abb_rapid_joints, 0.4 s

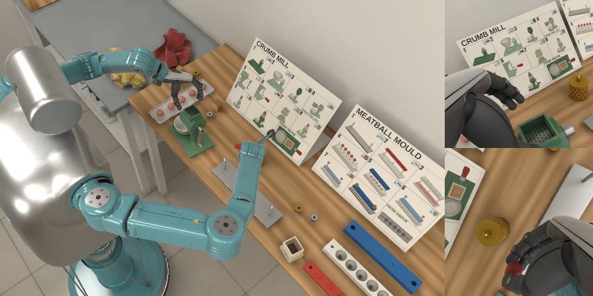R joints 94 59 -100 98 95 -53 140, 547 -227 1024, 34 83 -45, 4 -49 -87, 14, tips 15 32 124, 25 59 125, 6 62 125. L joints 65 25 -53 112 45 -84 70, 500 15 1089, -4 -41 -91, -100 10 0, 66, tips 15 -6 124, 24 -87 126, 6 -87 125. Torso joints 358. Base. Camera -13 -752 2150, 37 42 -83, 76 -65 1
T_ROB_R: MoveAbsJ [94.4,58.7,-99.7,97.6,95.5,-52.7,139.9], vmax, fine, tool0;
T_ROB_R: g_MoveTo 13.6;
T_ROB_R: Set_thumb [15.4,31.9,123.7];
T_ROB_R: Set_index [24.5,58.9,125.1];
T_ROB_R: Set_middle [5.9,62.2,124.7];
T_ROB_L: MoveAbsJ [64.9,24.8,-52.8,111.8,44.9,-83.8,69.9], vmax, fine, tool0;
T_ROB_L: g_MoveTo 65.9;
T_ROB_L: Set_thumb [15.3,-6.4,124.4];
T_ROB_L: Set_index [23.8,-87.2,125.6];
T_ROB_L: Set_middle [6.2,-87.5,125.2];
Set_torso [357.5];
Set_base [0.0,0.0,0.0];

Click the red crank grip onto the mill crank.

T_ROB_R: MoveAbsJ [92.5,61.8,-101.0,107.8,99.7,-44.2,154.5], vmax, fine, tool0;
T_ROB_R: g_MoveTo 0.0;
T_ROB_R: Set_thumb [18.2,58.9,112.0];
T_ROB_R: Set_index [21.4,45.2,119.8];
T_ROB_R: Set_middle [5.3,50.2,119.0];
T_ROB_L: MoveAbsJ [65.0,24.8,-52.8,111.8,44.9,-83.9,69.9], vmax, fine, tool0;
T_ROB_L: g_MoveTo 66.2;
T_ROB_L: Set_thumb [15.5,-6.1,124.4];
T_ROB_L: Set_index [23.8,-87.4,125.6];
T_ROB_L: Set_middle [6.2,-87.9,125.2];
Set_base [0.1,0.0,0.0];
